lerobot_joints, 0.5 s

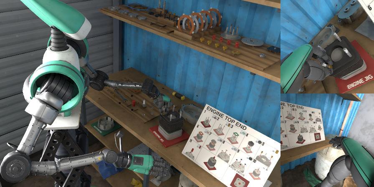R joints -42 36 9 129 -3 -25 67, 383 -293 166, 51 29 -81, 84 -38 39, 96, tips 15 -21 118, 21 115 119, 4 116 120, -12 116 116, -28 111 97. L joints 25 18 -38 99 -4 -87 59, 511 127 152, 4 2 -100, -92 -39 -4, 3, tips 15 -38 125, 24 -57 125, 6 -55 125, -9 -42 58, -23 -41 52. Torso joints 445. Base. Camera 185 -1098 1038, 13 84 -52, 99 -12 5
{"right_j1.pos": -41.6, "right_j2.pos": 35.7, "right_j3.pos": 8.9, "right_j4.pos": 129.2, "right_j5.pos": -2.6, "right_j6.pos": -25.3, "right_j7.pos": 67.3, "right_grip.pos": 100, "right_thumb_x.pos": 15.5, "right_thumb_y.pos": -20.7, "right_thumb_z.pos": 118.1, "right_index_x.pos": 21.4, "right_index_y.pos": 115.3, "right_index_z.pos": 118.7, "right_middle_x.pos": 3.7, "right_middle_y.pos": 115.7, "right_middle_z.pos": 120.1, "right_ring_x.pos": -12.2, "right_ring_y.pos": 115.6, "right_ring_z.pos": 116.5, "right_little_x.pos": -27.7, "right_little_y.pos": 111.4, "right_little_z.pos": 97.2, "left_j1.pos": 24.7, "left_j2.pos": 18.4, "left_j3.pos": -38.0, "left_j4.pos": 99.0, "left_j5.pos": -4.3, "left_j6.pos": -87.3, "left_j7.pos": 59.3, "left_grip.pos": 3, "left_thumb_x.pos": 15.2, "left_thumb_y.pos": -38.4, "left_thumb_z.pos": 125.2, "left_index_x.pos": 23.8, "left_index_y.pos": -57.2, "left_index_z.pos": 125.3, "left_middle_x.pos": 6.2, "left_middle_y.pos": -54.9, "left_middle_z.pos": 125.3, "left_ring_x.pos": -9.5, "left_ring_y.pos": -42.3, "left_ring_z.pos": 57.5, "left_little_x.pos": -22.9, "left_little_y.pos": -41.1, "left_little_z.pos": 52.5, "t1.pos": 444.9, "forward.pos": 0.0, "left.pos": 0.0, "turn_left.pos": 0.0}

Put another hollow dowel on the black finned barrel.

{"right_j1.pos": -41.5, "right_j2.pos": 35.8, "right_j3.pos": 8.9, "right_j4.pos": 129.2, "right_j5.pos": -2.6, "right_j6.pos": -25.4, "right_j7.pos": 67.3, "right_grip.pos": 100, "right_thumb_x.pos": 15.5, "right_thumb_y.pos": -20.9, "right_thumb_z.pos": 118.0, "right_index_x.pos": 21.4, "right_index_y.pos": 115.4, "right_index_z.pos": 118.7, "right_middle_x.pos": 3.8, "right_middle_y.pos": 115.9, "right_middle_z.pos": 119.6, "right_ring_x.pos": -12.1, "right_ring_y.pos": 115.4, "right_ring_z.pos": 116.9, "right_little_x.pos": -27.9, "right_little_y.pos": 113.3, "right_little_z.pos": 96.4, "left_j1.pos": 24.5, "left_j2.pos": 18.5, "left_j3.pos": -38.0, "left_j4.pos": 99.0, "left_j5.pos": -4.4, "left_j6.pos": -87.1, "left_j7.pos": 59.4, "left_grip.pos": 7, "left_thumb_x.pos": 15.5, "left_thumb_y.pos": -35.8, "left_thumb_z.pos": 125.3, "left_index_x.pos": 24.0, "left_index_y.pos": -59.4, "left_index_z.pos": 125.6, "left_middle_x.pos": 6.2, "left_middle_y.pos": -56.1, "left_middle_z.pos": 125.3, "left_ring_x.pos": -10.0, "left_ring_y.pos": -41.6, "left_ring_z.pos": 58.0, "left_little_x.pos": -22.9, "left_little_y.pos": -41.1, "left_little_z.pos": 53.4, "t1.pos": 444.8, "forward.pos": 0.1, "left.pos": 0.0, "turn_left.pos": 0.0}
